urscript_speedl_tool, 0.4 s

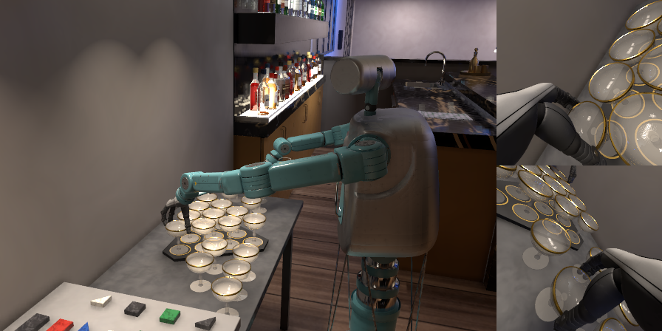R 57 685 1752, 0 100 1, -97 0 -23, 81, tips 15 -1 125, 21 95 126, 4 94 126. L -244 670 1361, 0 100 0, 77 0 -63, 94, tips 15 7 124, 21 -102 126, 4 -102 125. Base. Camera 783, 0 31 95, 100 -1 0

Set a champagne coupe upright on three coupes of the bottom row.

speedl(in_tool([0.004, 0.006, -0.120, 0.00, 0.00, 0.00]), a=5) # right
rq_move(80) # right
set_thumb([0.000, 0.000, 0.000]) # right
set_index([0.000, 0.000, 0.000]) # right
set_middle([0.000, 0.000, 0.000]) # right
speedl(in_tool([-0.006, 0.012, -0.073, 0.00, 0.00, 0.00]), a=5) # left
rq_move(1) # left
set_thumb([0.000, 0.003, -0.001]) # left
set_index([0.000, -0.003, -0.001]) # left
set_middle([0.000, 0.000, 0.000]) # left
set_base([0.000, 0.000, 0.000])
